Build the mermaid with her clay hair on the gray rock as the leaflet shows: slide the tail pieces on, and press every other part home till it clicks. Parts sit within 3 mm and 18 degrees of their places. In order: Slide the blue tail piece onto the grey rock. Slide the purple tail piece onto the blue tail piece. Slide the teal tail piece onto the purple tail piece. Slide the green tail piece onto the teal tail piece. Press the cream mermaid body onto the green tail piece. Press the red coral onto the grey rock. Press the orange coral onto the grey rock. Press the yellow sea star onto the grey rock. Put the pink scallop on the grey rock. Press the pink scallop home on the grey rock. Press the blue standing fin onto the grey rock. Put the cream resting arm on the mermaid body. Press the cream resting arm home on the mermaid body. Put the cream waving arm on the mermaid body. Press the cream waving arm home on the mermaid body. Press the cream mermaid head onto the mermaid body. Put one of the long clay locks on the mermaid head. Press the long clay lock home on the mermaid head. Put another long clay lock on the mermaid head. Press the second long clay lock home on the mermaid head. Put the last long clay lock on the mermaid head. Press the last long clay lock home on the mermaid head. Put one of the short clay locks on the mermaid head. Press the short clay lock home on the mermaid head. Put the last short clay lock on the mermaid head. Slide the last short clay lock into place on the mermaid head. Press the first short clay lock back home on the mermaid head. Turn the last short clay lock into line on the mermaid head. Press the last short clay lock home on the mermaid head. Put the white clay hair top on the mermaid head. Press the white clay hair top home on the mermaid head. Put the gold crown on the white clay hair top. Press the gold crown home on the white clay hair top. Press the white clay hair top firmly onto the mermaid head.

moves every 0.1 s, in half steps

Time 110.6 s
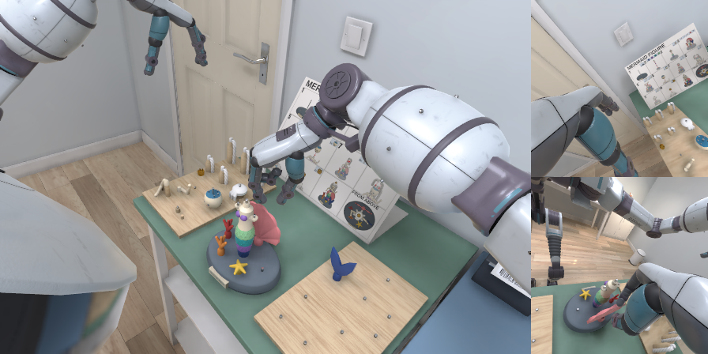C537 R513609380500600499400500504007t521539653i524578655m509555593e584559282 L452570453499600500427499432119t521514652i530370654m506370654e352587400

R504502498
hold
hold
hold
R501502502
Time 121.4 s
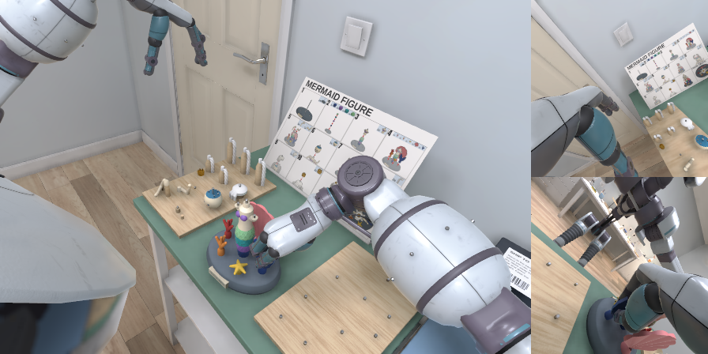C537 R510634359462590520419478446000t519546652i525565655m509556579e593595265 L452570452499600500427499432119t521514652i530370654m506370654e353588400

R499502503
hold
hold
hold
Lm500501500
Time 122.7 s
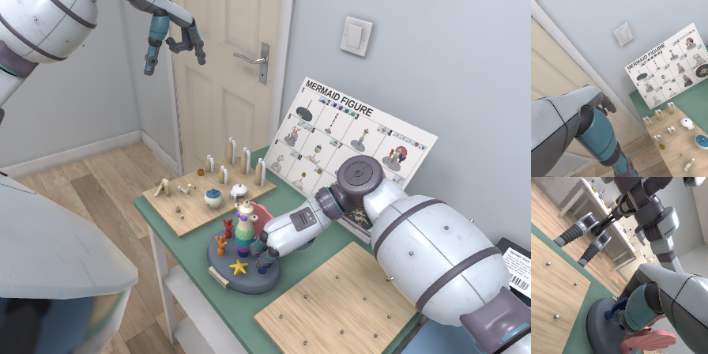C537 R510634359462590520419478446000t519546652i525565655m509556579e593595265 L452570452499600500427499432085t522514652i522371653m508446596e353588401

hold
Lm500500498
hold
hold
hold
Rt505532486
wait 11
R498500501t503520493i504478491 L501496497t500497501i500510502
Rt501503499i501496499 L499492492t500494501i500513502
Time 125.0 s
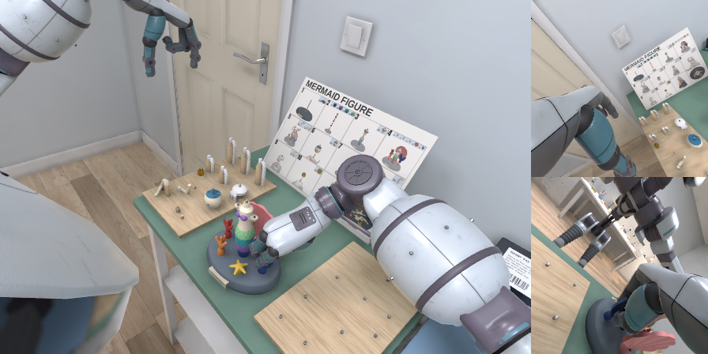C537 R510634359462590520419478446000t519543653i525566655m509556579e593595265 L452570447501600498426499433063t522501653i522391654m508446593e348585398

R505464502499502498500t500498499i499506500e504476498 L495530467492504492500t500489500i500511500
R508452503499506498500t501493500i498516500m500499506e506466498 L494530472492504491500t500488500i500511500e409378420
R512440503498514496500t502492501i497520499m500498509e509458490 L496534476489504490500t500488500i500511500e428388424
R518426505495528493500t502496501i498516498m500498509e514446477 L496544480488504488500t500489500i501511500e445412432
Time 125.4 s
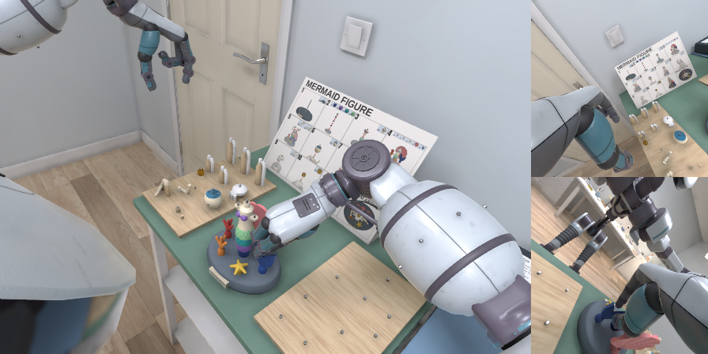C537 R512625360464591521416478450008t520537652i523577656m509555584e594589265 L450577440505600492424499435042t521488653i521404654m508446593e331564384

R519410505493542490500t501500501i500501499m500500507e518428462 L493548483487504486500t500489500i501511500
R519406503491554489500t501502500i501494500m500500505e519418453 L490550482487504486500t500490500i501511500
R515408500489558490500t501503500e516410447 L488550483486504487500t500490500i500504500
R515414500487560490500t500502500m500500502e512406447 L489552485486504487500t500490500i500504500
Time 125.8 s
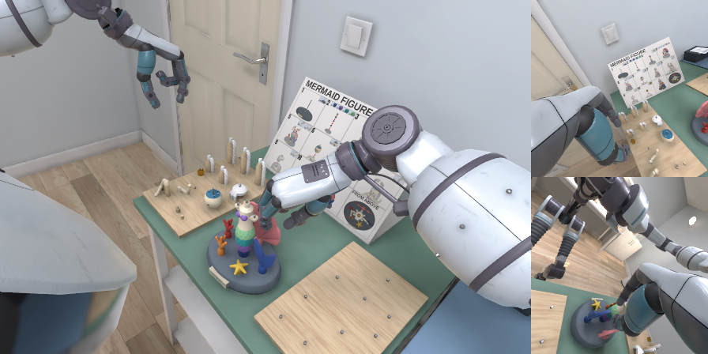C537 R516606361480595524403484484008t521538653i524578655m509554591e598572256 L449587436513598483422499438024t521475653i523416655m508446593e324555374

R517418499488560492500e506408449 L491552489486504487500t500490500
R518424497486562493500e502408445 L493552488486506487500t501496499i501508499m500500499
R516424491485562496500m500500501e495406448 L493552488484506487500t500501500i500499500m500499500
R516422487485560496500e489400448 L493550488484506489500t500499500i500500501
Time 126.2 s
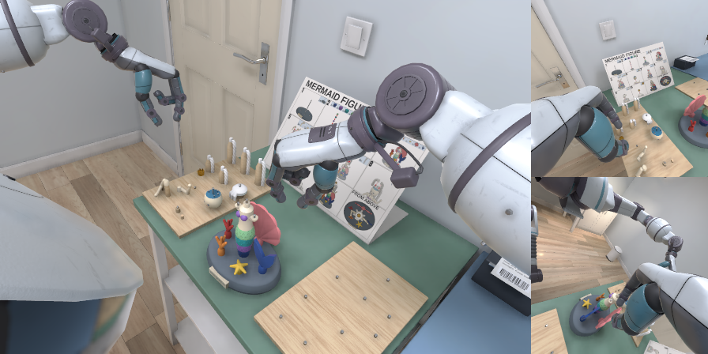C537 R521590360495598518405490529007t521539653i524578655m509554592e598552246 L448597433521594472419500441014t521468653i523421654m508446592e321555370

R518426477484560498500e485404441 L490554487484506489500t500495499i500504499
R520428465485560500500e483410431 L491554489486506488500t502480495i503520494m500500497
R519440448484560503500e491444428 L491554489486504488500t500499500i500499500m500501500
R516464426485556504500e505490421 L493554488487504490500i499493502
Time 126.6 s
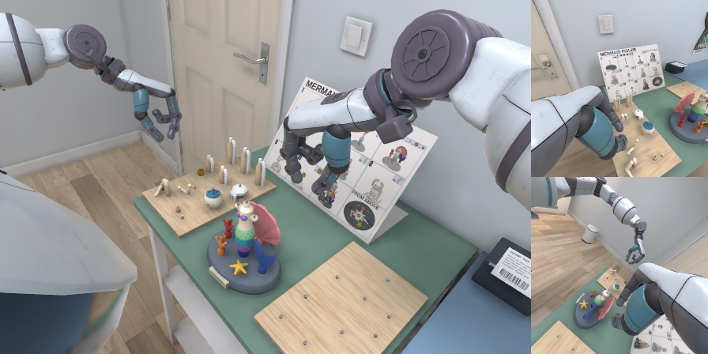C537 R524576352501600507426497567007t521539653i524578655m509554593e595534232 L446608430527588461417501444000t522456650i525431652m508445591e319556369

R518494411486548504500e512512412 L493554488486504493500t499509503m500500502
R522522410493534503500e514528407 L495556489488504492500
R526538415496518502500e519554413 L493554490489504494500
R531542419 L493552490491504495500
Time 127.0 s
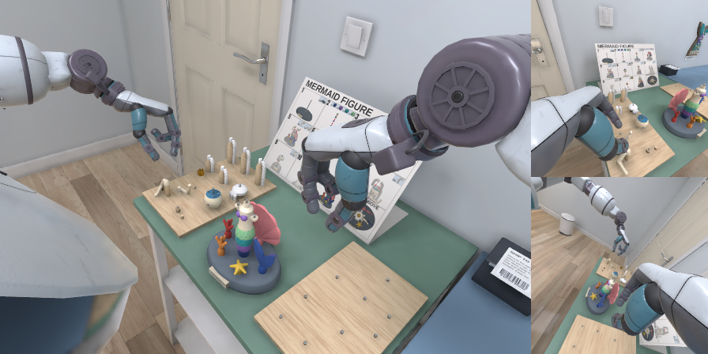C537 R529578334500600501446499584007t521539653i524578655m509554593e598541214 L445620427531583453416501446013t521466653i523419655m508445593e319559369

R534536427498502501500 L494546492492504497500
R528524438 L494540492495502498500
R519512453 L493528494
R509504470 L497518497
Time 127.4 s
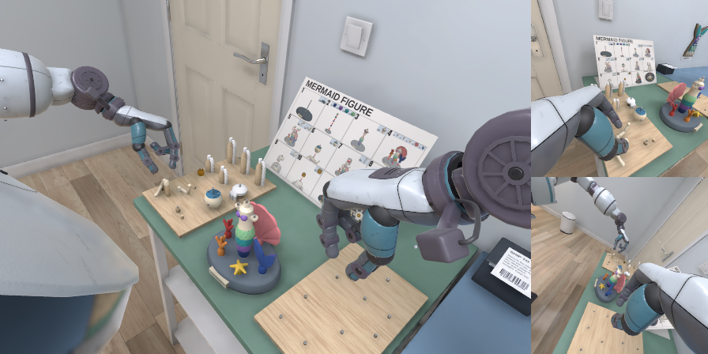C537 R534584320500600501447499585007t521539653i524578655m509554593e599549199 L443627425532580449415501447013t521466653i523419655m508445593e319560370

R504502483 L497512499
R501502493497500499500 L500506500
R501502497
hold
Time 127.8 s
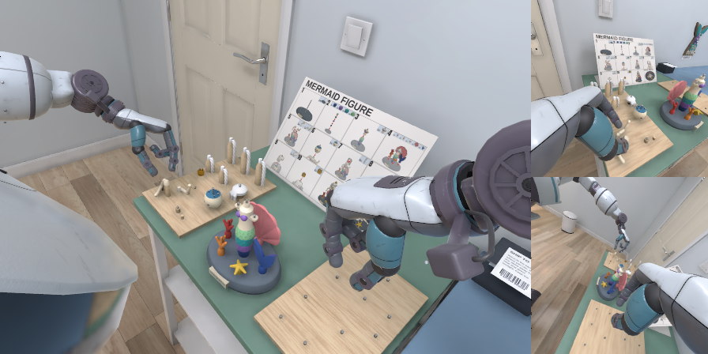C537 R535584318500600500447500585007t521539653i524578655m509554593e598550196 L443629425532580449415500447013t521466653i523419655m508445593e319560370

hold
hold
L500506500
L499514498
L498522496
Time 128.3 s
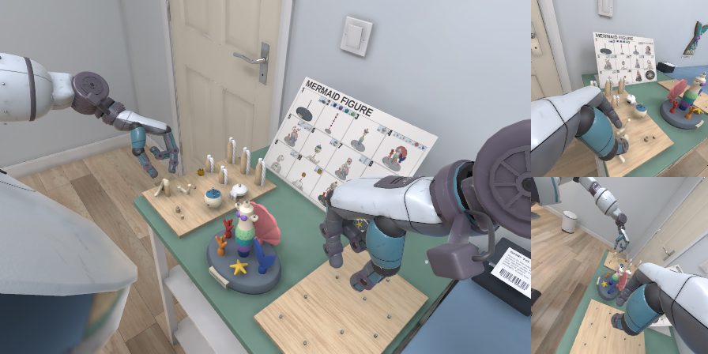C537 R535584318500600500447500585007t521539653i524578655m509554593e598550197 L443631425532580449415500447013t521466653i523419655m508445593e319560370

L498528496
L499532498
L500530500
L501524502
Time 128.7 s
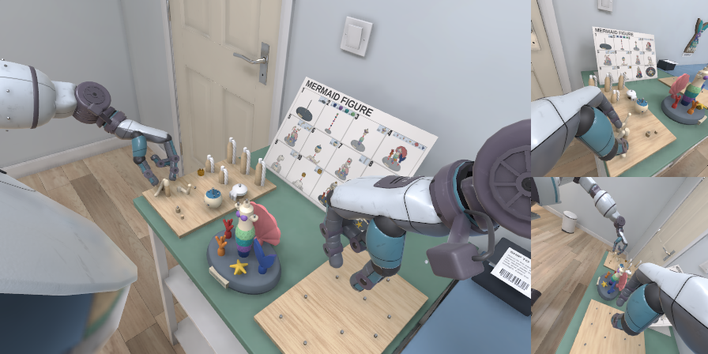C537 R535584318500600500447500585007t521539653i524578655m509554593e598550197 L443637424532580449415500448013t521466653i523419655m508445593e320561371

L500518500
hold
hold
hold
Lt500495500i500504500
